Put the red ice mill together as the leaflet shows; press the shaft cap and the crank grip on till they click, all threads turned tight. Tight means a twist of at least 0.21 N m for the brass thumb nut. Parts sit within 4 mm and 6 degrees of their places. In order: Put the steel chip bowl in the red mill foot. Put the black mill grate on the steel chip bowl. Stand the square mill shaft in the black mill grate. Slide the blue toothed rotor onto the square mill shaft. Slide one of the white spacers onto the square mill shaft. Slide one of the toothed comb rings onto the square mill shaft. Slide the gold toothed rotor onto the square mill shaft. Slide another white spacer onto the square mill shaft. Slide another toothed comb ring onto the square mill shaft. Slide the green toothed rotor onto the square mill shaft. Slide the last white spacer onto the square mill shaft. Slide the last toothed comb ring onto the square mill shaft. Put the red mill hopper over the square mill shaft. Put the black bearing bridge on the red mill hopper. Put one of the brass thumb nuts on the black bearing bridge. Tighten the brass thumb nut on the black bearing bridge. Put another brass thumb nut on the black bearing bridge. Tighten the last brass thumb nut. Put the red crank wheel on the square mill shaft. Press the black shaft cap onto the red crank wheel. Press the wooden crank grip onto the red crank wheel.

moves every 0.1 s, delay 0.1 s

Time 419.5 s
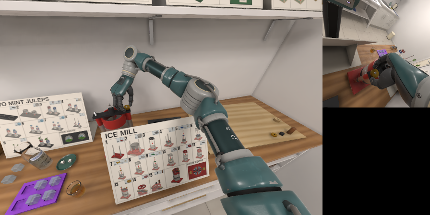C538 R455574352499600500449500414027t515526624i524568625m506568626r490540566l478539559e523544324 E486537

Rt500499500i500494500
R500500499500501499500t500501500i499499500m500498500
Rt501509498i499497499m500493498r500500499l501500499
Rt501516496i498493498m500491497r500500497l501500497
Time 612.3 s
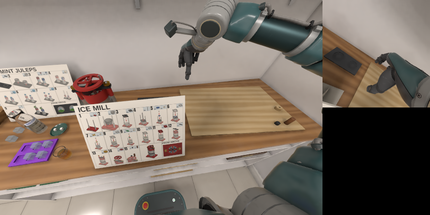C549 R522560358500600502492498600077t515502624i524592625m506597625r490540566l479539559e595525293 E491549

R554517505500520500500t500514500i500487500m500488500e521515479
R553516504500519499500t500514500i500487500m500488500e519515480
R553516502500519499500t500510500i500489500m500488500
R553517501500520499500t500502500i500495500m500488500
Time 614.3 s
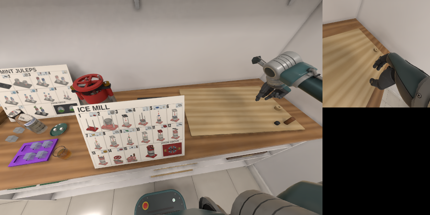C549 R626596352500600500597500525033t515522625i524570625m506571625r490540566l479539559e616551263 E491549

R539517487500519500500
R538516487500519499500
R537516487500520499500
R536516486500520499500
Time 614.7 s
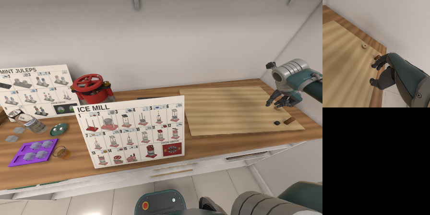C549 R643603347500600499600500497033t515522625i524570625m506571625r490540566l479539559e616552264 E491549

R535516486500519499500
R534518486500519500500
R532521487500518500500
R526526488500515499500
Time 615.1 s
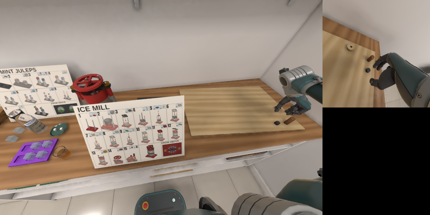C549 R658611342499600499595500470033t515522625i524570625m506571625r490540566l479539559e615552268 E491549

R518530491500511499500
R509529494
R503523497501502500500
R499513498
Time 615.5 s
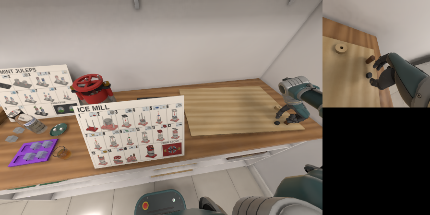C549 R665623339500600499591500458033t515522625i524570625m506571625r490540566l479539559e613554273 E491549

Re496492509
Re497492508
Re497492508
Re496492508
Re496492508
Re496492508
Re496492508
Re496492508
Re496492508
Re496492508
Re496492508
Re496492508
R498499499
Re496492508
Re496492508
Re496492508
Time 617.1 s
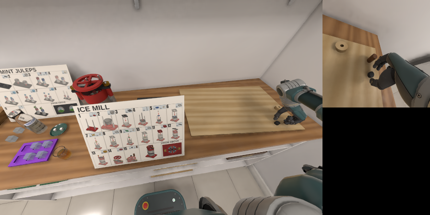C549 R665625339500600500591500458033t515522625i524570625m506571625r490540566l479539559e612555274 E491549

Re496492508
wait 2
R499505498500500499500
R499511498
R499513498
R499511498
R499506498
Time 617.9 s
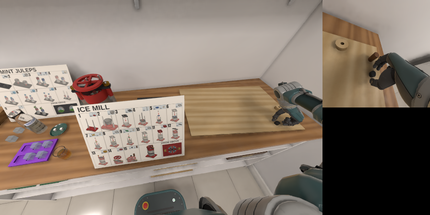C549 R665629339501600500591499458033t515522625i524570625m506571625r490540566l479539559e612556275 E491549

hold
hold
Rt500507500i500495500m500495500
hold
Rt500506500i500495500m500495500
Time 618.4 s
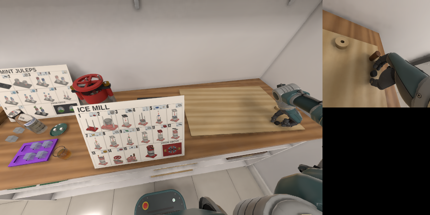C549 R665630339501600500591499458031t515524625i524569625m506570625r490540566l479539559e612556275 E491549

Rt500506500i500495500m500495500
Rt500505500i500495500m500495500
Rt500505500i500495500m500495500
Rt500502499i500499500m500499500
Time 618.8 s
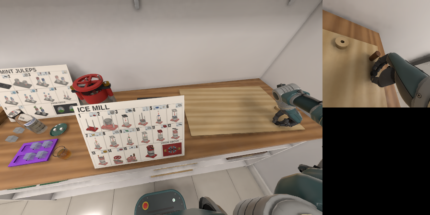C549 R665630339501600500591499458017t515531625i524563626m506564626r490540566l479539559e612556275 E491549

Rt501508498i499497499m500498499
Rt501513496i499495498m500495498r500500497l500500498
Rt502516495i499493498m500493497l501500497
Rr500500497
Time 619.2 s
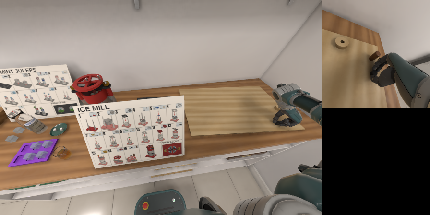C549 R665630339501600500591499458015t515532625i524562626m506563626r490540565l478539559e612556275 E491549

Ri498492498m499492497r500500497l501501497
R499500499r500500497
Rr500500497l500500498
Rt501515495m500493497r500500497l500500498
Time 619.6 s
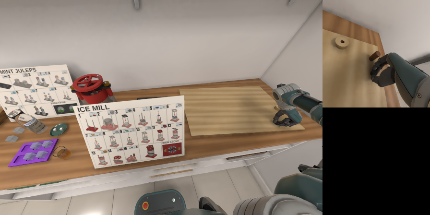C549 R665630339501600500591499458014t515533624i524562626m506562625r490540561l479540555e612556275 E491549

R498500498
Ri499492497r500501497l500501498
R499500498
R499499499
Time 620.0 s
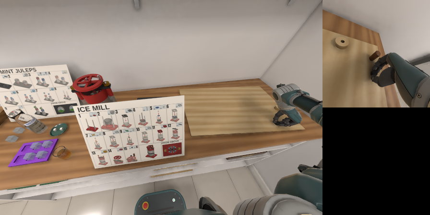C549 R665630339501600500591499458014t515533624i524562626m506562625r490540558l479540553e612556275 E491549

R499496499r500501499l500501499
R499490499
R499484498
R499481498r499501499
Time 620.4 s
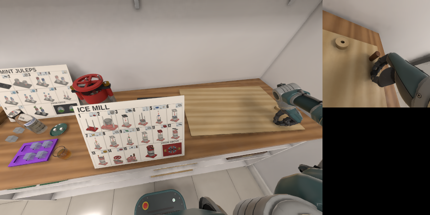C549 R665629339501600500591499458014t515533624i524562625m506562625r490542556l478541551e612556275 E491549

R499481498
R499485499
hold
hold
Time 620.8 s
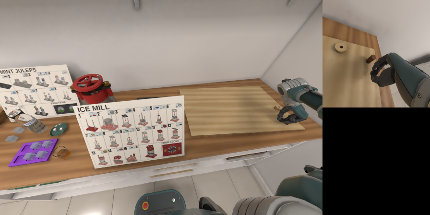C549 R665622339501600500591499458014t515533624i524562625m506562625r490542556l478542551e613554273 E491549

hold
hold
hold
R498487499t500515496r500501500
R495475500500499500500
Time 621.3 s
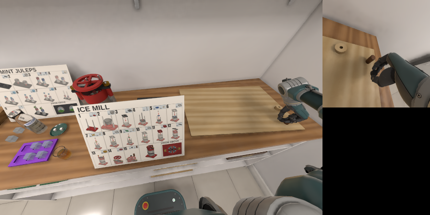C549 R665622339501600500591499458014t515533624i524562625m506562625r490542556l478542551e613554273 E491549

R486465503500495500500
R475463507500490500500
R463468511500485500500
R455477514500482500500
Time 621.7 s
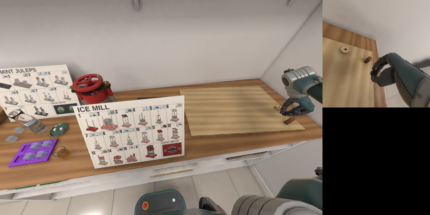C549 R658608341501600500594499466014t514533625i524562625m506562625r490543556l478542551e614552269 E491549

R451484515500480500500
R451485515500480500500
R451485515500480500500
R450485515500480500500
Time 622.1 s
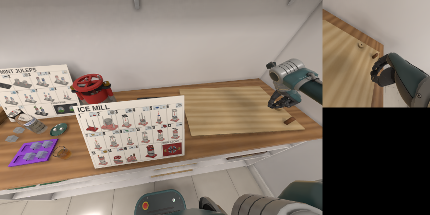C549 R639602348501600500600499494014t514533625i524562625m506562625r490543556l478542551e616552265 E491549

R449485515499480501500
R448485514499480501500e497494508
R447485514500480501500e496493509
R446485513501480501500e496494509
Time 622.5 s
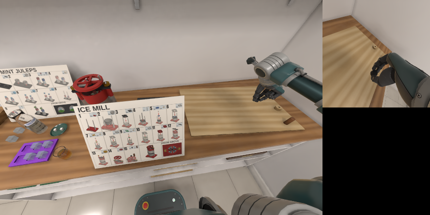C549 R618596354501600499598499522014t514533625i524562625m506562625r490543556l478542551e615552268 E491549

R445485512500480500500e495495512
R445485511500481500500e494493514
R443485510500481501500
R443485510500481501500
